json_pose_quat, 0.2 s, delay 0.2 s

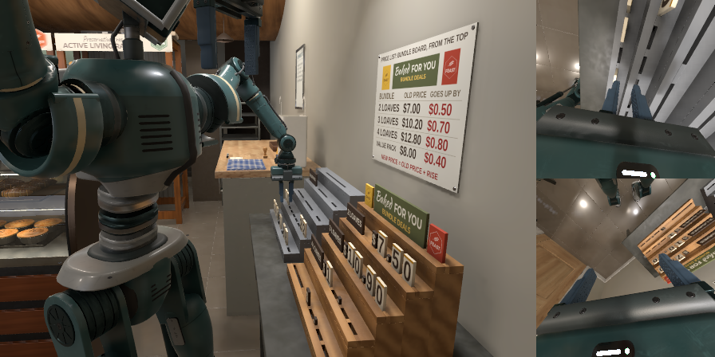R 301 -81 1343, 0 0 -100, 0 100 0, 110. L 109 615 936, 0 -1 -100, 86 50 0, 22. Base. Camera 571 -542 1288, -41 89 -22, 91 42 0
{"right": {"position": [0.301, -0.081, 1.343], "rotation": [0.000, 0.000, -1.000, -0.001], "gripper": 0.110}, "left": {"position": [0.109, 0.615, 0.936], "rotation": [0.004, 0.498, 0.867, -0.002], "gripper": 0.022}, "base": [0.000, 0.000, 0.000]}

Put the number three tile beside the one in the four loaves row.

{"left": {"position": [0.050, 0.695, 0.922], "rotation": [0.002, 0.500, 0.866, -0.001]}}
